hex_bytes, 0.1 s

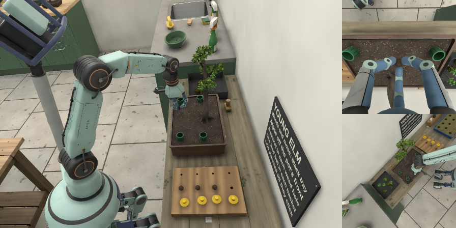R -55 754 863, 8 100 -1, 54 -3 84, 15, tips 0 -16 146, 13 8 145, -13 8 146. Base. Camera 911, -8 68 73, 99 12 0

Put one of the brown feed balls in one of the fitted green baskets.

82F94E7FF7E47EA801FF1800800800800800800800800800800800800
